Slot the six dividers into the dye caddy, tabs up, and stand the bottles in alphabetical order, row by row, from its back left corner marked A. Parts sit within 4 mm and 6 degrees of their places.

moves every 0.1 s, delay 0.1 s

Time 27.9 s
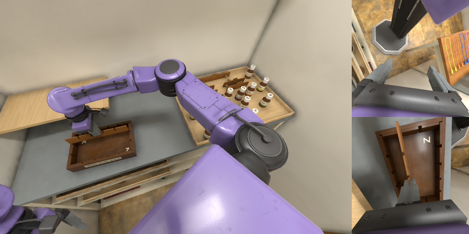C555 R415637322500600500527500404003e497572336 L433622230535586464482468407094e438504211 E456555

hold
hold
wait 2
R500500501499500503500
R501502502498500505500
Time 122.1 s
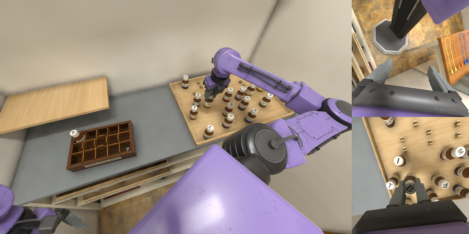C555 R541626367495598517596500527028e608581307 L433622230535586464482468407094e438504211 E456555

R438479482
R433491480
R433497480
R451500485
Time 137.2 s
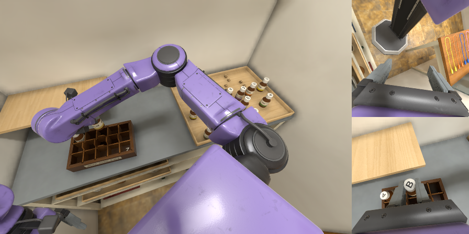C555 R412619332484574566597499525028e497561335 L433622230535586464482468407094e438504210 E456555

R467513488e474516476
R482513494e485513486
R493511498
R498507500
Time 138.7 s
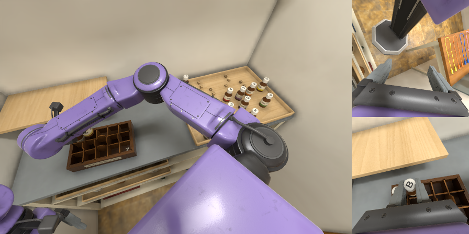C555 R401626328481571568596500527028e485567324 L433622230535586464482468407094e438504210 E456555

R500523499
R500525499e498514498
R500524499e499514499
R501519500e499514499
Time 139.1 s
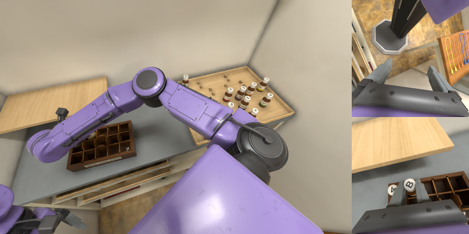C555 R401634328482570569596499526028e484571323 L433622230535586464482468407094e438504210 E456555

R501513500e499508499
R501507500
R500503500
hold
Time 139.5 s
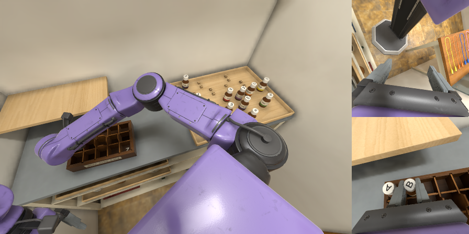C555 R401639328482570569596500526028e484574323 L433621230535586464482468407094e438504210 E456555

hold
hold
R500501500500500500510
R500501500500500500509
hold
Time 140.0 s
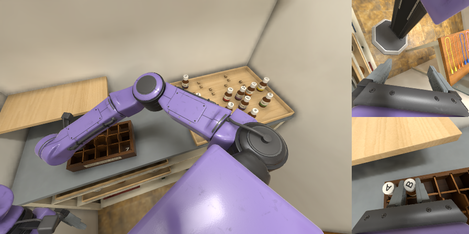C555 R401639328482570569596500526036e484574323 L433621230535586464482468407094e438504210 E456555

R500500500
R500492500
R500479500
R506465503499500500500e510480511
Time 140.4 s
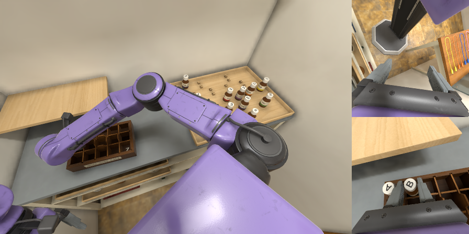C555 R401639328482570569596500526037e484574323 L433621230535586464482468407094e438504210 E456555

R518456509e520473521
R533457517497500499500e532471531
R546465524495500498500e544474538
R554475528492500498509e553480540
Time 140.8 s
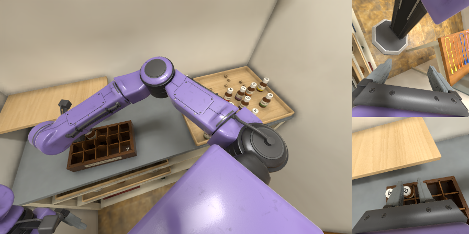C555 R408625331481572567596500527037e490566329 L433622230535586464482468407094e438504211 E456555

R559482529491500497500e560486539
R561487529489501496500e564491535
R562491528488501496500e566496530
R563494527488501496500e567499524
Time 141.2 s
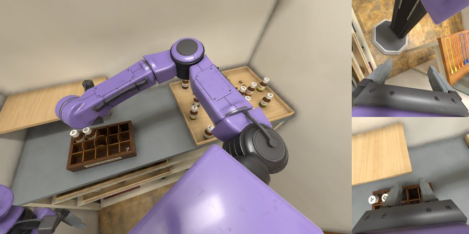C555 R425619340483578560596500528046e509560342 L433622230535586464482468407094e438504210 E456555

R564496525488500496500e571502519
R565498523488500496500e572505513
R566499522488501496500e572507507
R566499519488501496500e571509501
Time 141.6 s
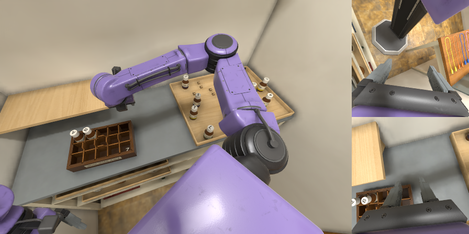C555 R447617348486586548596500528046e533561350 L433622230535586464482468407094e438504210 E456555

R567500517488501496500
R568500514488500496500
R568501512488500496500
R569501509487500496500
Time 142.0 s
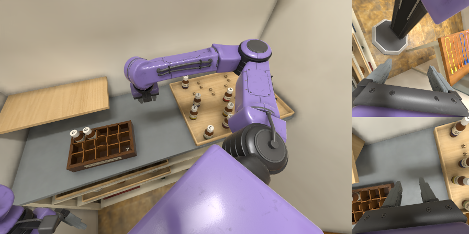C555 R472617355490593534596500527046e558564349 L433622230535586464482468407094e438504211 E456555

R569501506487500496500
R570501503488500496500
R570501500488501496500
R570501497488501495500
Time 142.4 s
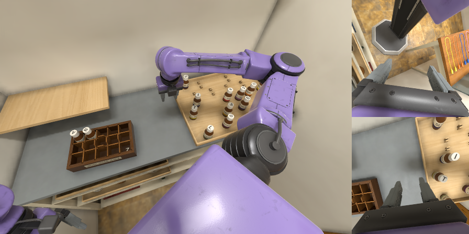C555 R496617358493598521596501528046e580569340 L433622230535586464482468407094e438504210 E456555

R570502495487500495500
R570503493487500496500
R570504491487500496500
R570505488488500496500e531514452
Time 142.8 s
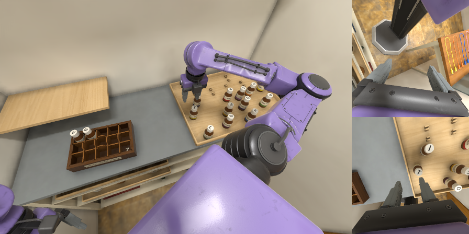C555 R520618356497600506596501527046e597576326 L433622230535586464482468407094e438504211 E456555

R569506487488500495500
R569508485488500495500
R568510485488500496500
R566514485490500497500
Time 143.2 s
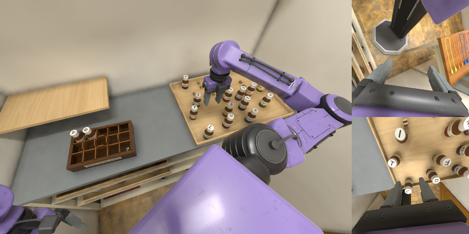C555 R543620352502600493596500527046e607581309 L433622230535586464482468407094e438504210 E456555

R563519485492500497500
R552524487
R536527490497500498500
R520525495
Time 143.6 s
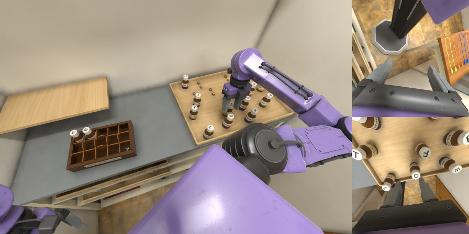C555 R563626347504599485596501527046e612585292 L433622230535586464482468407094e438504211 E456555

R509519498
R503512500
hold
hold
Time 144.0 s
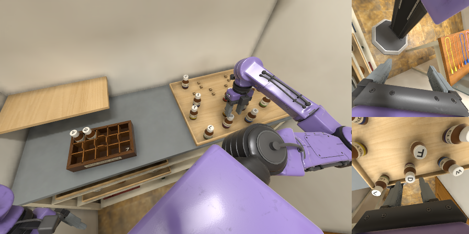C555 R567633346505599483596500527046e612589287 L433622230535586464482468407094e438504210 E456555

hold
hold
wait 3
R500507500
R500515500499501500500
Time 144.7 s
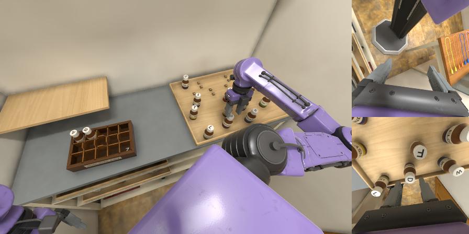C555 R567633346505599484596500527046e612589287 L433622230535586464482468407094e438504210 E456555

R500522500
R501523500
R500518500
R500512500e497512497
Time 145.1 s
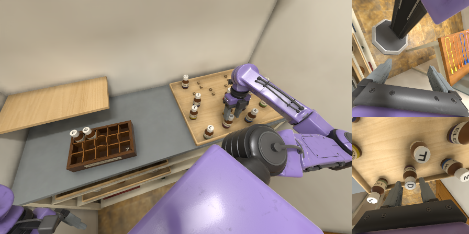C555 R567640346505598482596500526046e611592287 L433622230535586464482468407094e438504210 E456555

R500506500e498508497
hold
R500501500
R500500500500500500460
